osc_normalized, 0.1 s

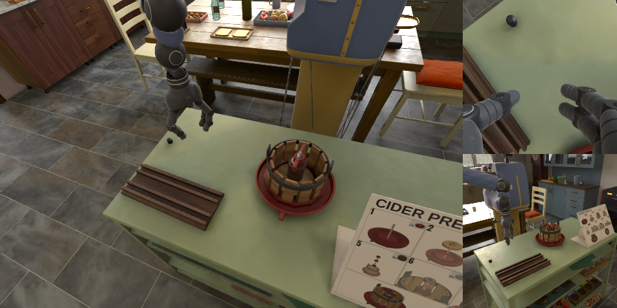R 723 -336 133, 1 0 -100, -85 52 -1, 58, tips 0 -41 177, 15 40 178, -15 40 178. Camera 1145 64 652, -55 -34 -77, -43 90 -9

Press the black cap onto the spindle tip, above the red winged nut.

[-0.011, -0.143, -0.042, 0.012, 0.007, -0.053, 0.24, 0.000, 0.000, 0.000, 0.000, 0.000, 0.000, 0.000, 0.000, 0.000]
